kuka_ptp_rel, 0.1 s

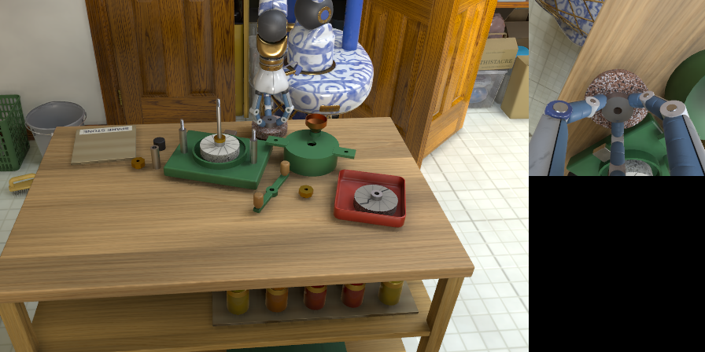R joints 63 19 39 132 -21 35 -11, 354 -152 54, 0 0 -100, 100 7 0, 32, tips 0 -23 146, 21 12 145, -21 13 146. Torso joints 523. Base. Camera 1572 -287 761, -80 8 -59, 9 100 2

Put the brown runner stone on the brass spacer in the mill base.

PTP_REL {A1 1.63, A2 -2.46, A3 1.03, A4 -2.20, A5 3.42, A6 3.84, A7 -2.19}
GRIP(17.4)
SET_index({index_x -0.6, index_y 1.5, index_z 0.0})
